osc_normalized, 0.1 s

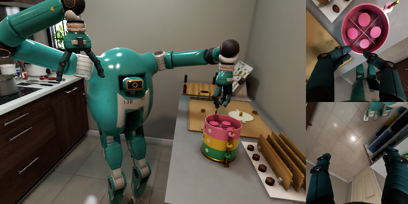R 288 -302 357, 0 0 -100, 0 100 0, 126, tips 0 -75 146, 12 74 147, -12 74 147. L 521 219 222, 1 0 -100, 11 -99 0, 29, tips 0 24 145, 12 -21 146, -12 -24 146. Base. Camera 989 -461 519, -77 53 -36, 56 83 3

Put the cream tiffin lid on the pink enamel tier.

[0.000, 0.000, 0.000, 0.000, 0.000, 0.000, -1.00, 0.000, 0.000, 0.000, 0.000, 0.000, 0.000, 0.000, 0.000, 0.000, -0.043, 0.131, -0.016, 0.000, 0.000, 0.000, 0.55, 0.000, 0.033, 0.012, 0.000, -0.035, 0.012, 0.000, -0.016, 0.012, 0.000, 0.000, 0.000]
